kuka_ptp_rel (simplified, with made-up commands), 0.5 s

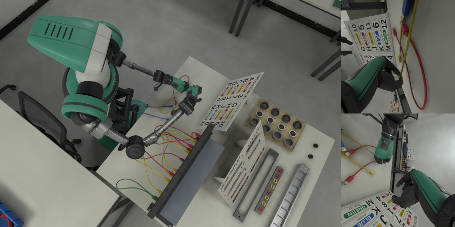R joints 55 22 -40 93 71 -67 -82, 582 17 194, 62 25 -75, -35 94 2, 16, tips 15 25 124, 15 69 126, 6 44 74, -10 40 66, -22 39 59. L joints 1 15 -22 118 -19 -49 -34, 515 164 36, 62 53 -58, -65 76 0, 2, tips 14 -34 125, 17 -57 126, 7 -44 67, -10 -40 59, -21 -40 54. Torso joints 228. Base. Camera 474 -532 1310, -4 36 -93, 100 9 0

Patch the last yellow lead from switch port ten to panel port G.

R: PTP_REL {A1 -8.29, A2 -5.28, A3 -3.18, A4 -7.48, A5 5.88, A6 10.36, A7 -27.33}
L: PTP_REL {A1 -8.01, A2 8.46, A3 6.83, A4 11.36, A5 7.39, A6 -1.53, A7 -0.65}
L: GRIP(0.2)
L: SET_thumb({thumb_x 0.1, thumb_y -4.3, thumb_z -1.9})
L: SET_index({index_x 0.4, index_y 4.6, index_z -2.1})
L: SET_middle({middle_x 0.0, middle_y -1.1, middle_z -2.7})
L: SET_ring({ring_x 0.1, ring_y -0.9, ring_z -1.3})
L: SET_little({little_x -0.7, little_y -1.9, little_z -2.5})
